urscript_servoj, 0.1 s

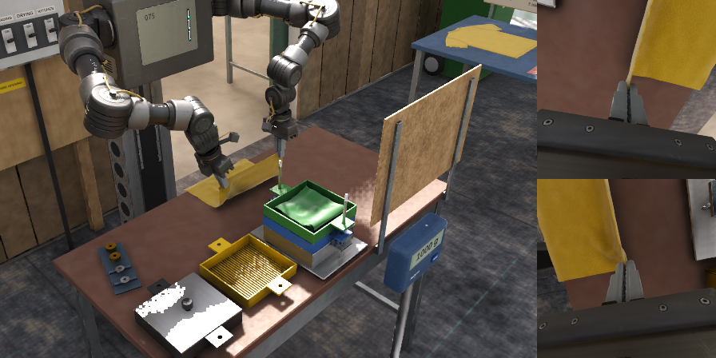R joints 80 25 -105 108 -54 -11 76, 452 -76 108, 0 34 -94, 100 1 1, 2. L joints 90 22 -118 111 -63 -10 87, 448 170 107, 1 0 -100, -100 -1 -1, 2. Torso joints 829. Base. Camera 1528 -982 1049, -58 60 -55, 71 70 1
servoj([1.3932, 0.4423, -1.8354, 1.8781, -0.9406, -0.1927, 1.3327]) # right
rq_move(251) # right
servoj([1.5716, 0.3869, -2.0635, 1.9287, -1.1018, -0.1780, 1.5106]) # left
rq_move(251) # left
set_torso([0.829])
set_base([0.000, 0.000, 0.0000])

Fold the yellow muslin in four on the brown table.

servoj([1.3965, 0.4565, -1.8323, 1.9792, -0.9585, -0.2584, 1.3989]) # right
rq_move(254) # right
servoj([1.5806, 0.3953, -2.0577, 2.0222, -1.1236, -0.2169, 1.5886]) # left
rq_move(255) # left
set_base([0.000, 0.000, 0.0001])
